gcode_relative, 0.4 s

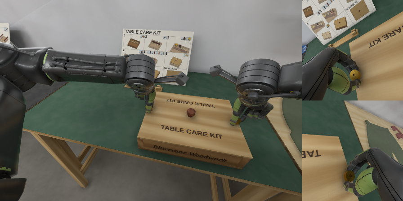R 472 -202 88, 0 -1 -100, 73 -68 0, 25, tips 15 22 124, 24 62 125, 6 62 125, -10 40 66, -21 39 60. L 468 110 88, 1 0 -100, -98 -20 -1, 19, tips 15 -27 124, 24 -60 126, 6 -61 126, -10 -43 56, -22 -42 50. Base. Camera 105 19 416, 76 18 -63, 22 -97 0

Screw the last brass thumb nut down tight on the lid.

T1 G91 G1 X0.0 Y0.3 Z0.0 A0.0 B0.0 C0.0 S4.8
T1 M100 (thumb) 1.9 25.1 -7.1
T1 M100 (index) -1.8 -10.5 -3.8
T1 M100 (middle) -0.9 -9.7 -4.4
T1 M100 (ring) 0.1 0.1 -2.9
T1 M100 (little) -0.3 -0.1 -3.1
T2 G91 G1 X0.0 Y0.0 Z0.0 A0.0 B0.0 C0.0 S3.8
